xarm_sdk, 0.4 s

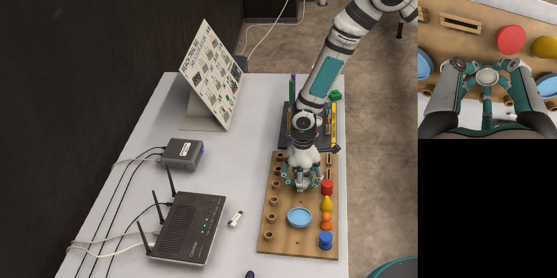R 512 39 39, -1 0 -100, 67 75 0, 43, tips 0 -29 147, 28 -9 147, 17 23 147, -17 24 147, -28 -9 147. Base. Camera 464 1168 1087, 22 -76 -61, -97 -20 -10
arm.set_servo_cartesian([512.0, 39.0, 38.5, -180.0, -0.4, 138.3])
arm.set_gripper_position(230)
arm.move_thumb(0.0, -29.3, 146.8)
arm.move_index(27.9, -8.8, 147.2)
arm.move_middle(17.2, 23.4, 147.2)
arm.move_ring(-17.5, 24.0, 147.2)
arm.move_little(-28.4, -9.1, 147.0)
base.move(0.0, 0.0, 0.0)

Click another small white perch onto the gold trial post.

arm.set_servo_cartesian([513.4, 33.9, 62.4, -179.9, -0.4, 138.3])
arm.set_gripper_position(127)
arm.move_thumb(0.0, -3.7, 132.0)
arm.move_index(-9.3, 2.9, 122.6)
arm.move_middle(-4.2, -5.8, 123.5)
arm.move_ring(5.4, -7.4, 122.5)
arm.move_little(7.9, 2.2, 123.1)
base.move(-0.1, 0.0, 0.0)
